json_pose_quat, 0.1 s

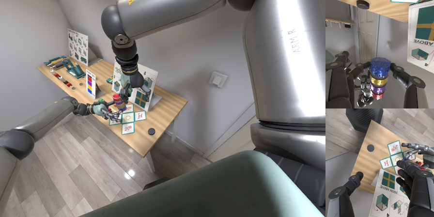R 516 -23 280, 1 1 -100, 39 92 2, 83, tips 0 -49 145, 23 47 147, 0 51 147, -23 47 147. L 588 80 166, -27 -96 3, 96 -27 -2, 40, tips 0 31 144, 23 -78 145, 0 -27 146, -23 -78 145. Base. Camera 128 -24 655, 60 -20 -78, -32 -95 0
{"right": {"position": [0.516, -0.023, 0.280], "rotation": [0.005, 0.197, 0.980, 0.008], "gripper": 0.083, "thumb": [0.000, -0.049, 0.145], "index": [0.023, 0.047, 0.147], "middle": [0.000, 0.051, 0.147], "ring": [-0.023, 0.047, 0.147]}, "left": {"position": [0.588, 0.080, 0.166], "rotation": [0.430, 0.551, 0.426, -0.575], "gripper": 0.040, "thumb": [0.000, 0.031, 0.144], "index": [0.023, -0.078, 0.145], "middle": [0.000, -0.027, 0.146], "ring": [-0.023, -0.078, 0.145]}, "base": [0.000, 0.000, 0.000]}

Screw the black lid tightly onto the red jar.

{"right": {"position": [0.496, -0.038, 0.233], "rotation": [0.002, -0.020, 1.000, 0.004], "thumb": [0.000, -0.051, 0.145], "index": [0.023, 0.049, 0.147], "middle": [0.000, 0.049, 0.147], "ring": [-0.023, 0.049, 0.147]}, "left": {"position": [0.589, 0.081, 0.167], "gripper": 0.025, "thumb": [0.000, -0.002, 0.131], "middle": [0.000, 0.022, 0.119], "ring": [-0.023, -0.079, 0.145]}}
